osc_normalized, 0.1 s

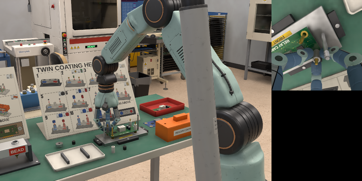R 485 -21 908, 0 -1 -100, 96 26 0, 13, tips 0 -15 146, 13 6 146, -13 7 146. Base. Camera -362 715 1394, 66 -70 -29, -73 -69 0

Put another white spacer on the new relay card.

[0.000, 0.000, 0.000, 0.000, 0.000, 0.000, 0.73, 0.000, -0.008, 0.000, 0.004, 0.006, -0.001, -0.002, 0.006, -0.001, 0.000, 0.000, 0.000]
